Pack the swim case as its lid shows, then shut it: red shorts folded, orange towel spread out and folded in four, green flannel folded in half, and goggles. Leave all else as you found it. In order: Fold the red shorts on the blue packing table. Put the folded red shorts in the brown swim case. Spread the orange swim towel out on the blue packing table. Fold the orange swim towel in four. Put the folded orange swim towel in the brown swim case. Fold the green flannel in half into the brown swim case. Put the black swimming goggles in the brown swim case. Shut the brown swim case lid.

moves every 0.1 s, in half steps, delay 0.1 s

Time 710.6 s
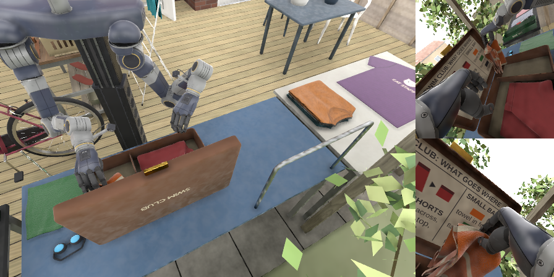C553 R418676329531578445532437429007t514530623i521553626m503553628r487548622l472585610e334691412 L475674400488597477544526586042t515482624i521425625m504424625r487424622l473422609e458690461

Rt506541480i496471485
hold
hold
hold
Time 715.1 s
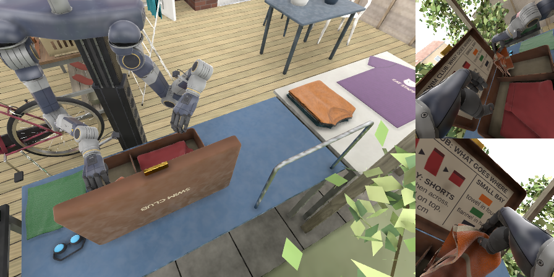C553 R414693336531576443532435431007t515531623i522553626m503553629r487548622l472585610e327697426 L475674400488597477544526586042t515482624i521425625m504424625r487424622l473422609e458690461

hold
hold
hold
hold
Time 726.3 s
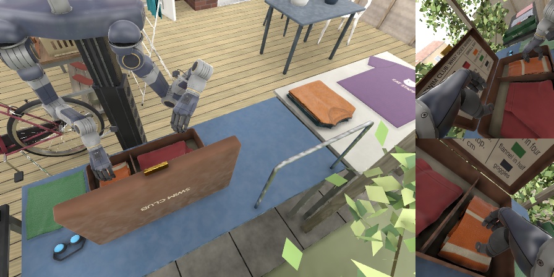C553 R393729377506600499542497409043t515518624i521576626m504576625r487576621l472578609e317699445 L475674400488597477544526586042t515482624i521425625m504424625r487424622l473422609e458690461

R499462502
R496462502
R494464501
R492466501
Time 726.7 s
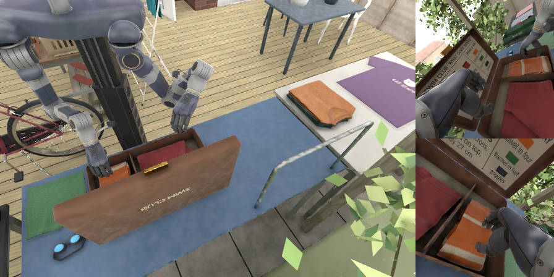C553 R392721376506600499542497409043t515518624i521576626m504576625r487576621l472578609e318699443 L475674400488597477544526586042t515482624i521425625m504424625r487424622l473422609e458690461

R492466501
R492466501
R489468501
R489470501
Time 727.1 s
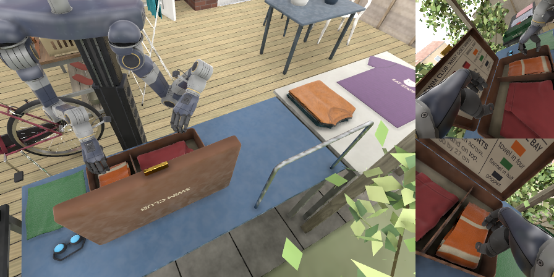C553 R391713376506600499542497409043t515518624i521576626m504576625r487576621l472578609e319699440 L475674400488597477544526586042t515482624i521425625m504424625r487424622l473422609e458690461

R493482502
R496494502
hold
hold
hold
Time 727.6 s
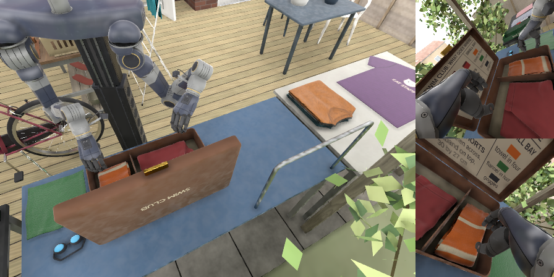C553 R390711376506600499542497409043t515518624i521576626m504576625r487576621l472578609e320699440 L475674400488597477544526586042t515482624i521425625m504424625r487424622l473422609e458690461

hold
hold
R499500502
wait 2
R480498496499492502500t500496500i500504500m500504501r500504500l501504500 L468508479503504497500t500505500i500495500m500496500r500495500l500496500
R461498491499482504500t500488500i500512500m500512501r500512500l501510501 L437518454502510494500t500512500i500488500m500489500r500488500l500491500
R453498488501478506500t500489500m500511500 L425520447502512494500
R453498488501478506500 L425520449504512495500
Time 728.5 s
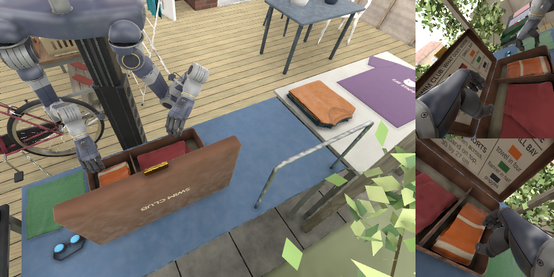C553 R385710375504600499550498413057t515511625i521583626m504583626r487584622l472586610e319699442 L466677393489597479549523584057t515489624i521417625m504417626r487416622l472415609e454692458

R454498491501478506500l500502499 L428520449502512494500
R457498493501478506500 L428520452502512494500
R458498492502478507500 L428520455502510494500e493504484
R458500492501478508500 L426520455502510494500e497502485
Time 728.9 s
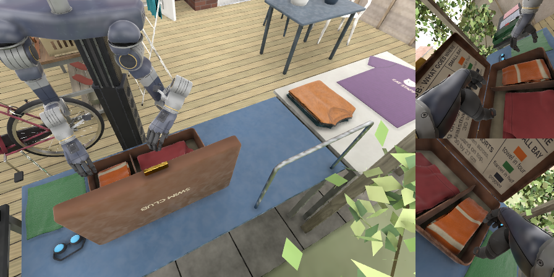C553 R375710372499600501564501423066t515506624i521587626m504587625r487588621l473586610e319699444 L450682382492598483558518580065t515493624i521413625m504413625r487412622l473413609e452694453

R456500490499478507500 L426520455502512494500
R455500492501478506500 L424520457502512494500
R455500492499478504500 L423520458502510494500
R457502493496476505500 L423520458501510496500
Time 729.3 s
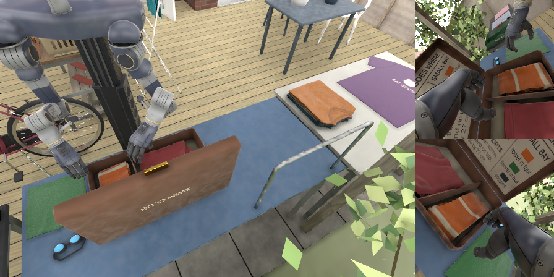C553 R365710370494600500576504435066t515506624i521587626m504587625r487588621l473586610e320699443 L434687371495599487565513575065t515493624i521413625m504413625r487412622l473413609e453694447

R455504495496474505500 L422520460500512497500
R453506495499476504500 L422520460498512496500
R453510495497476503500 L422520460499512494500
R454512493496474505500 L422520460501512496500
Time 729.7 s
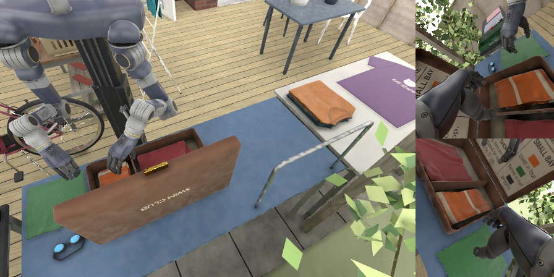C553 R355712368492600497587506451066t515506624i521587626m504587625r487588621l473586610e320699442 L417692362498599488572510569066t515493624i521413625m504413625r487412622l473413609e455692438

R453512495496476505500 L423520458501512496500e515480443
R455512495496476505500 L425520459498510496500e511478439
R458514497496474505500 L425520462498510496500
R460514498496474505500 L425522462501512496500
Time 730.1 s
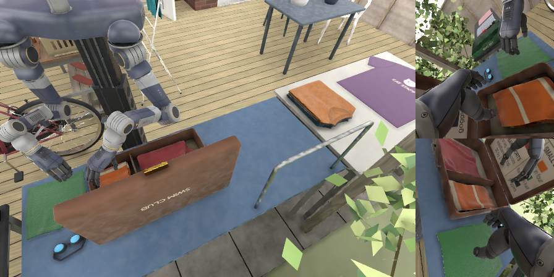C553 R345715366490599492595507469066t515506624i521587626m504587625r487588621l473586610e320699441 L400696352501599489578506562066t515494624i521413625m504413625r487412622l473413609e457687424

R463514498496476505500 L428522462501512496500
R467516499499476504500 L429524463500510497500
R469516500499476502500 L430526466498508499500
R469518500498478499500 L428526468498508499500
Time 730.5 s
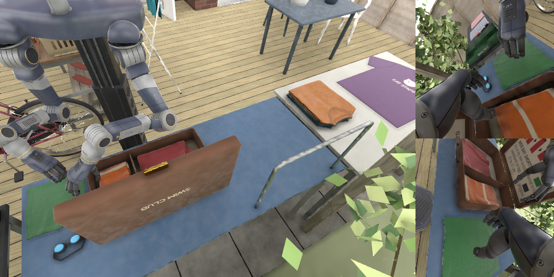C553 R337718365489599488599510487066t515506624i521587626m504587625r487588621l473586610e320699438 L383702344503599490584503555066t515494624i521413625m504413625r487412622l473413609e453683411

R470520502500478497500 L427526469498508499500
R470522502501478496500 L427526469498506499500
R473524501501478496500 L427530472498506499500e460478457
R473526501500478497500 L429532473497506497500e457478460
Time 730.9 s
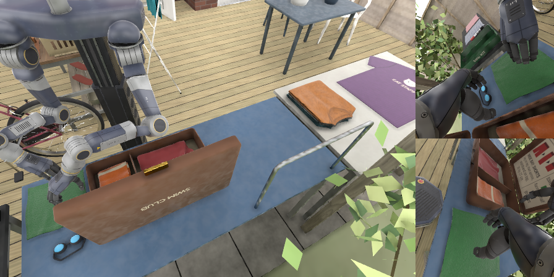C553 R331723365494599486600507505066t515506624i521587626m504587625r487588621l473586610e320699435 L367709337505599489587501550066t515494624i521413625m504413625r487412622l473413609e444678400

R477526502500478497500 L434532477497506497500e455480466
R480526502500478497500 L440532479497506500500
R485524503500478497500 L450534482499506502500
R489524504500480497500 L459538484498506499500
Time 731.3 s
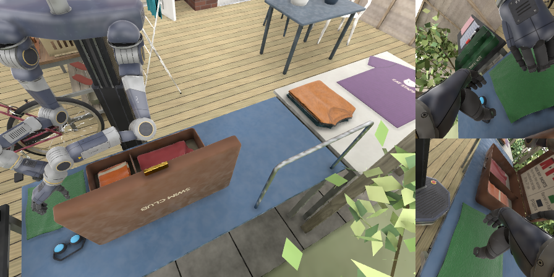C553 R326729365499599485597504522066t515506624i521587626m504587625r487588621l473586610e319698432 L352716332506599488589500545066t515494624i521413625m504413625r487412622l473413609e434675394

R492522504501482498500 L467542486498504499500
R493522502501486498500 L472544490
R496522502501488498500 L476550491
R497520503500488497500 L479554494
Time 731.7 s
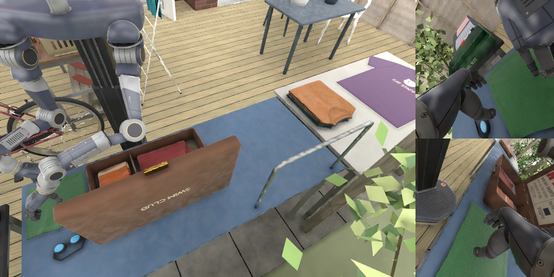C553 R324735365503599486594502534066t515506624i521587626m504587625r487588621l473586610e318698430 L344727329507599488590499543066t515494624i521413625m504413625r487412622l473413609e425674392

R499520502500488497500 L485556496
R499518502501490498500 L490554497
R500510503501494498500 L496534499
hold
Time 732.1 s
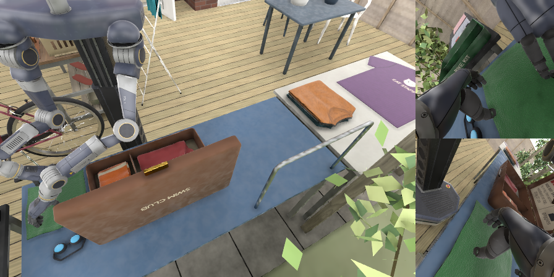C553 R323739365506599487591500542066t515506624i521587626m504587625r487588621l473586610e317697428 L341739327507599488590499543066t515494624i521413625m504413625r487412622l473413609e420674393

hold
hold
hold
hold
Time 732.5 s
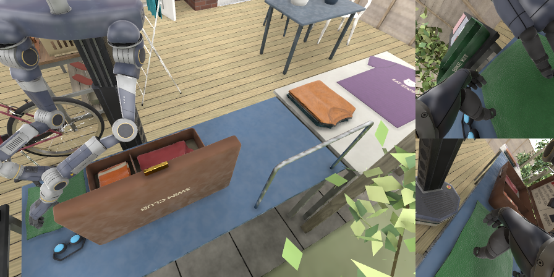C553 R323739365507599487591499542066t515506624i521587626m504587625r487588621l473586610e317697428 L341739327506599487590500543066t515494624i521413625m504413625r487412622l473413609e420674393

hold
R504498501
hold
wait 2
R502510501 L503508503
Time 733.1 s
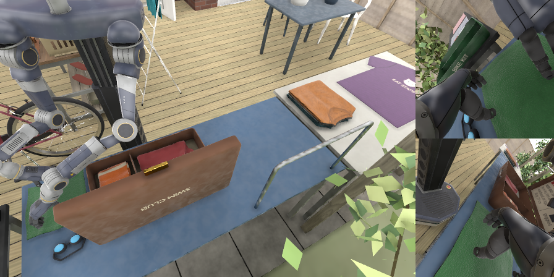C553 R324739365507599487591499542066t515506624i521587626m504587625r487588621l473586610e317697428 L341739327506599487590500543066t515494624i521413625m504413625r487412622l473413609e420674393

R504520501499498502500 L504520501
R503522503 L503522503
R502518501 L502516504
R502514501 L503514503
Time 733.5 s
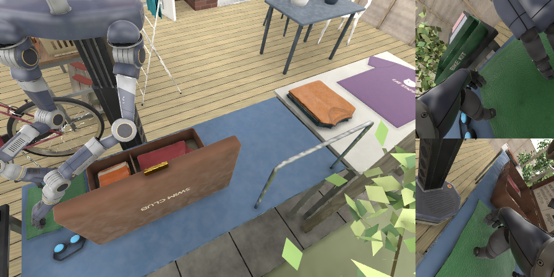C553 R324743365506599487590500543066t515506624i521587626m504587625r487588621l473586610e317698429 L341743327506599488590500543066t515494624i521413625m504413625r487412622l473413609e418675394

R503512503 L503512503
R502510504 L500510503
R500508503 L500508503
hold
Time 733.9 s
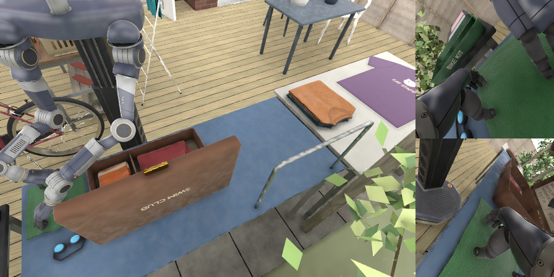C553 R324746365506599487590500543066t515506624i521587626m504587625r487588621l473586610e318698429 L341746327506599488590500543066t515494624i521413625m504413625r487412622l473413609e417675394

R502500501
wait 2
R502500501 L503500503
L502502501
R502502501 L502504501
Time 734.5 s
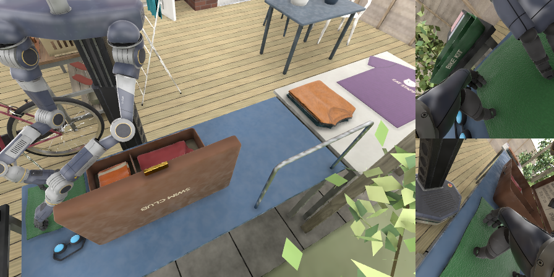C553 R324747365506599487590500543066t515506624i521587626m504587625r487588621l473586610e318698429 L341747327506599487590500543066t515494624i521413625m504413625r487412622l473413609e417675394

L502504501
R502500501 L503506503
R502502501 L503506503
L503506503
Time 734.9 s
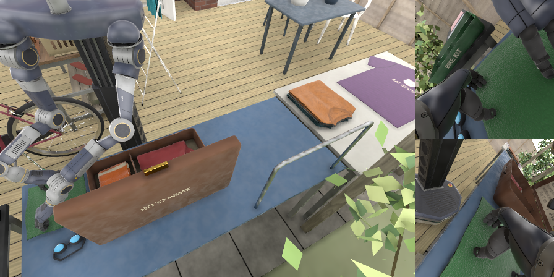C553 R324747365506599487590500543066t515506624i521587626m504587625r487588621l473586610e317698429 L341748327506599487590500543066t515494624i521413625m504413625r487412622l473413609e416675394

L503508503500500500500
R502502501
Ri501500500 Lm501499500
R500502500 Li501499501
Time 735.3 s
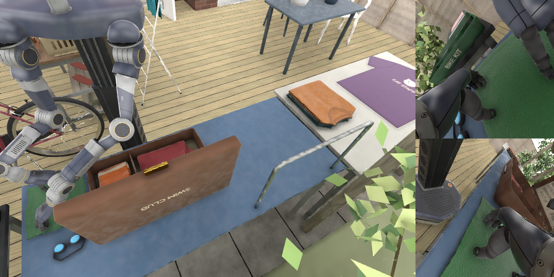C553 R324748365506599487590500543066t515506624i521587626m504587625r487588621l473586610e317698429 L341748327505599487590501543066t515494624i521413625m504413625r487412622l473413609e416675395

hold
Lm500499500
L503508503
Ri500500499 Lt499499501i500498500
hold
Rt500505500i500495500m500495500r500495500l499500499 Lt500494500i500503500m500505500r500505500l500505500
R502502501i500493500l499500499 Lt500497500
Rt500505500i500493501m500495500r500495500l499501499 Li500504500m500505500r500505500l500505500
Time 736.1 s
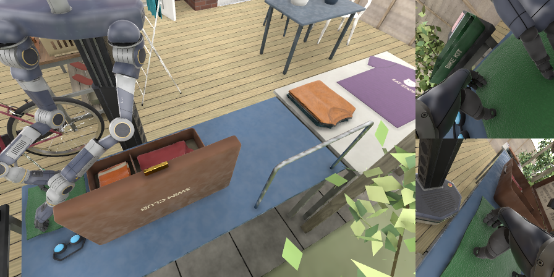C553 R324748365506599487590500543063t515508624i521586625m504585625r487585621l473584611e317698429 L341748327505599487590501543063t515492625i521414626m504415625r487415622l473416609e416675394

R502504501t500505500i500494500m500495500r500495500 Lt500496500m500505500r500505500l500505500
Ri500494500m500495500r500495500l499503498 Lt500496500i500504500m500505500r500505500l500505500
Rt500505500i500495500m500495500r500495500l499505498 Li500504500m500505500r500505500l500505500
Rt500505500i500495500m500495500r500495500l499508498 Lt500496500i500505500m500505500r500505500l500505500
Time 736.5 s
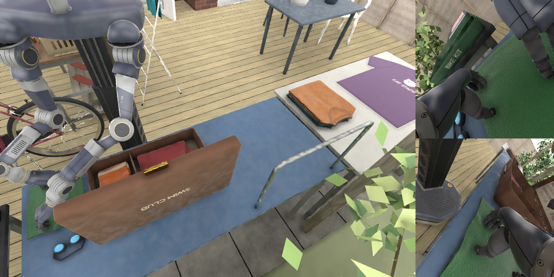C553 R325748365506599487590500543053t515512624i521581625m504579625r487579622l473583611e317698429 L341748327505599487590501543057t515490625i521415626m504421625r488421622l473422609e416675394

Ri500495500m500495500r500495500 Lt500495500m500505500r500505500l500505500
R499502502t500504500m500495500r500495500 Li500505500m500505500r500505500l500505500
Rt500504500i500495500m500495500r500495500 Lt500495500i500505500m500505500r500505500l500505500
R500504500t500505500i500495500m500495500r500495500 Lt500495500m500505500r500505500l500505500
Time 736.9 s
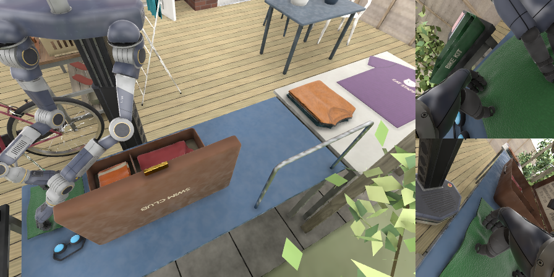C553 R324748365506599487590500543045t514516624i520577625m504573625r487573622l472590609e317698429 L341748327505599487590501543051t515487625i521417625m504427625r488427622l472428609e416675394

Rm500495500r500495500 Lt500495500i500505500m500505500r500505500l500505500
Rt501504500i501495500m500495500r500495500 Lt500494500i500505500m500506500r500505500l500505500
Rt501504500m500495500r500495500 Lt500494500i500505500m500506500r500505500l500505500
Rt501504500i500496500m500495500r500495500 L505510504t500494500i500505500m500506500r500505500l500505500
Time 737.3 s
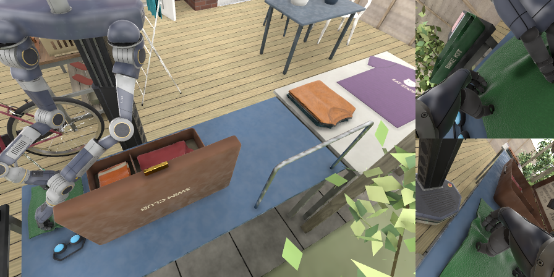C553 R325748365506599487590500543036t514519624i521574625m504567625r487567622l472591609e317698428 L341748327505599487590501543042t515483625i521420625m504432626r488433622l472435609e416675394

Rt500505500i500495500m500495500r500495500 Lt500494500i500505500m500506500r500505500l500505500
Rt500505500m500495500r500495500 Lt500494500i500505500m500506500r500505500l500505500
Rt500505500i500495500m500495500r500495500 Lt501493500i500505500m500506500r500505500l500505500
Rt501505500i500495500m500495500r500495500 Lt501493499i500505500m500506499r500505500l500505500
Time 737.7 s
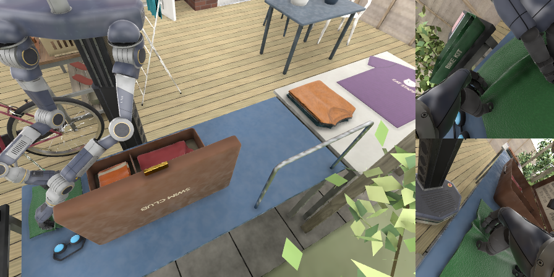C553 R325748365506599487590500543027t514524625i521571625m504561625r487561622l472591609e317698428 L341748327505599487590501543032t514478625i521423625m504439626r488439622l472441609e416675394

Rt501505500i500495500m500495500r500495500 L506508505t501493499i500505500m500507499r500505500l500505500
R499502502t501505500i500495500m500495500r500495500 Lt500493500i500505500m500506500r500506500l500506500
Rt500505500i501494500m500495500r500495500 Li500505500m500505500r500506500l501506500
R500504503t500505500i501494500m500495500r500495500 L505510504t500495500i500505500m500506500r500506500
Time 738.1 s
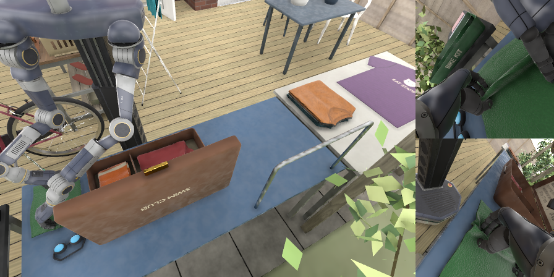C553 R324748365506599487590500543017t515529625i520567626m504555626r487555622l472590609e317698429 L341748327505599487590501543019t515470625i521427625m504446626r487446622l472448609e416675394

Rt500506500i500494500m500494500r500495500 Lt500494500i500505500m500506499r500506500
Rt501506500i500494500m500494500r500495500 L506510505t500493500i500506500m500506499
Rt501506499i500494499r500496500 Lt500492500i500506500
Rt501508499i500493499 Lt500496499i500506500m500503499
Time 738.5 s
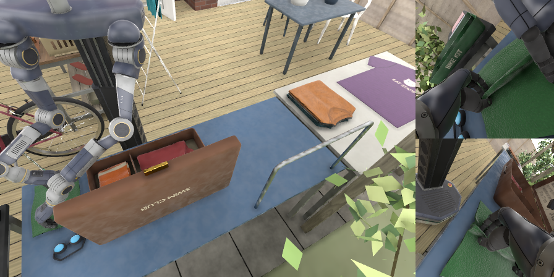C553 R325748365506599487590500543008t514532625i521561626m504550626r487549622l472591609e317698429 L341748327505599487590501543012t515468626i520431626m504450627r487453622l473451609e416675394

Rt501504499i500493500 Li501506500
L505510504i501506499
Rt501513496i500495498m501495497 Lt500497499i500507500
R499504502t503530489i499487494m501491495l501499500 Li500506500
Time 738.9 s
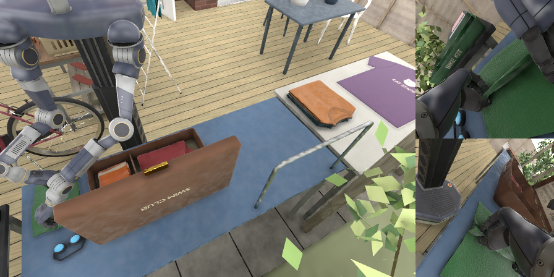C553 R325748365506599487590500543006t514532626i521557627m504549627r487547622l472591609e317698429 L341748327505599487590501543009t515468625i521437625m504450627r487453622l473451609e416675394

Rt506543478i499480489m501487492l501498501 L506508505i500506500
Rt507545475i499479489m502486492l500498501 Lt500495499i500504499
Rl500497501 Lt502479493i499510496m500507496
Rl500499500 Lt504464485i499517493m501511494
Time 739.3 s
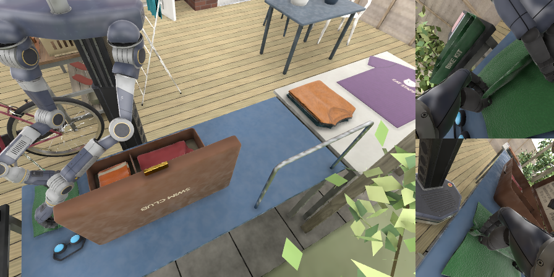C553 R324748365506599487590500543002t514536625i519555625m504549626r487547622l472589609e317698429 L341748327505599487590501543006t515468625i521442626m504450627r487453622l473451609e416675394

Lt506455475i499521490m502514492
hold
R502504501 Lm502516491
L503508503i500520491
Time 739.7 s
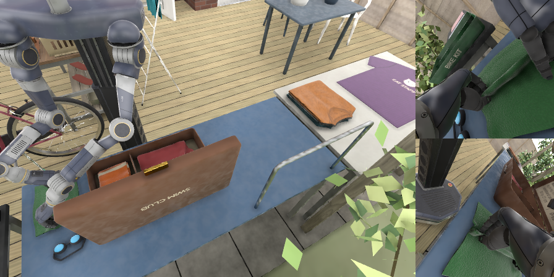C553 R324748365506599487590500543001t514536625i519555625m502549626r488547622l472585610e317698429 L341748327506599487590501543000t515461624i519445624m502450626r487453622l473451609e416675394

Lm504515492
hold
hold
Lt506459476i500520490
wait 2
R500504503 L503506505
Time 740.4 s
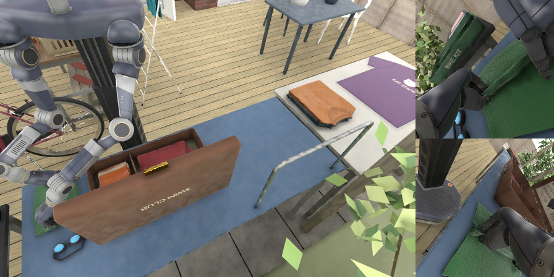C553 R324748364506599487590500543001t514536625i519555625m502549626r488547622l472585610e317698428 L341748327506599487590501543000t516461624i521445624m503450627r487453622l473451609e416675394

L503508505
hold
hold
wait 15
R503486503500500503500 L503490505
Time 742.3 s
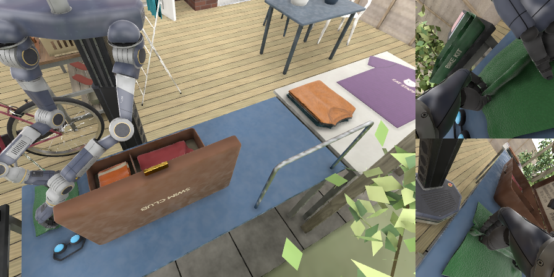C553 R324748365506599487590500543001t514536625i519555625m502549626r488547622l472585610e317698429 L341748327505599487590501543000t516461624i521445624m503450627r487453622l473451609e416675394

R503470503499500504500 L505472504
R503460503497502503500 L504460501
R503458503497502503500 L503456503
R504458501495500503500 L504456501
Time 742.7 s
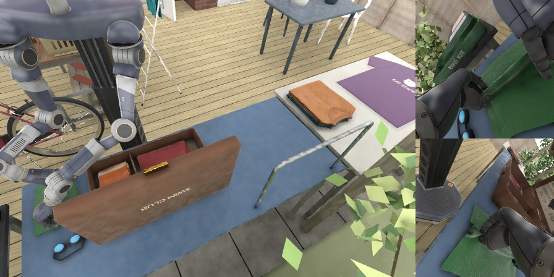C553 R324741364504599486591503542001t514536625i519555625m502549626r488547622l472586610e318698429 L342742327506599487590500543000t516460624i522445625m503451626r487453622l473451609e420675394

R506456499493498505500 L504456501
R506458499493500505500 L506456499
R506458499495500503500 L507456498
R508458499496500505500 L508456496
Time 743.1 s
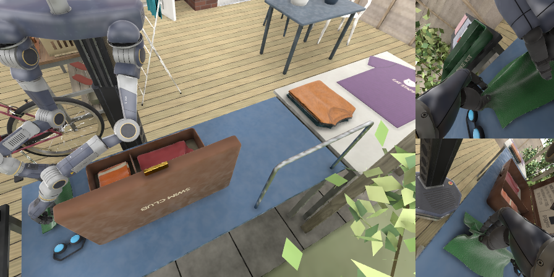C553 R325732364501598481590508542001t514536625i519555625m502549626r488547622l472586610e318698429 L343732326506599487590500543000t516460624i522445625m503451626r487453622l473451609e423674393

R510456498495498506500 L508456499
R510458498493498505500e482498493 L510458500
R510458498493500505500e468498495 L511458499
R511458499495500503500e462494490 L513458497503498500500
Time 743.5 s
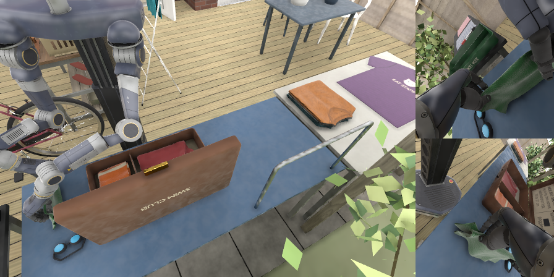C553 R327723363497597477589513543001t514536625i519555625m502549626r488547622l472586610e314697428 L345723326506599487590500543000t516460624i522445625m503451626r487453622l473451609e425672391

R517458498497498503500e459492484 L517456498
R523456498e461490478 L523456500
R527454499497500503500e468488476 L530454498e525488492
R533456501e475488474 L534454499e528488491
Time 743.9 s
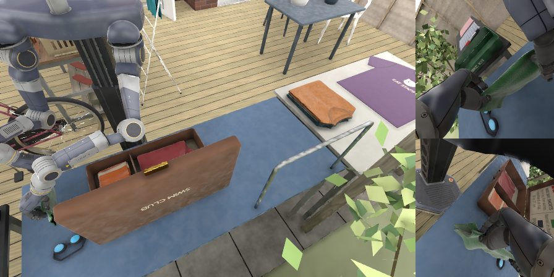C553 R331713362495597475589516543001t514536625i519555625m502549626r488547622l472586610e306695424 L349713325506599488590500544000t516460624i522445625m503451626r487453622l473451609e430670390

R536458501497498503500e480488471 L537456502498498499500
R537462502497498503500e488488470 L539462503
R540466502e496490473 L540466502
R542474503496500502500e493490477 L542474503
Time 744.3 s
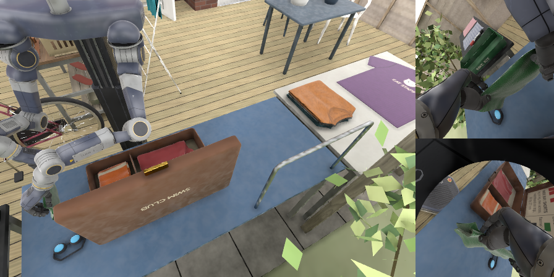C553 R339704362493596473588519544001t514536625i519555625m502549626r488547622l472586610e304693418 L357704325506599487590500544000t516460624i522445625m503451626r487453622l473451609e436669390

R540484504e488490480 L540482504
R538490507500498500500e487490481 L539490509
R538494507503498500500e488488480 L541496510500498500500
R539498509504500498500e488488480 L544498510
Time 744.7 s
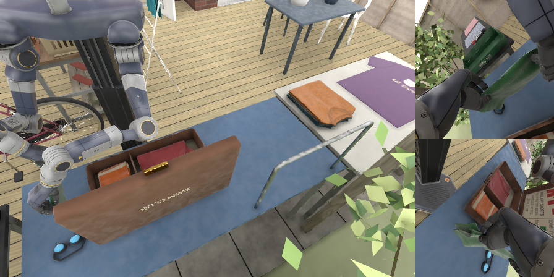C553 R347701362492596472587520544001t514536625i519555625m502549626r488547622l472586610e301690414 L366701326506599487590500544000t516460624i522445625m503451627r487453622l473451609e442671393

R544498510503500497500e490488481 L545496511
R547498512503500497500e500492482 L546498514
R547498515504500498500e511494483 L547498515
R549498516504500498500 L551498516
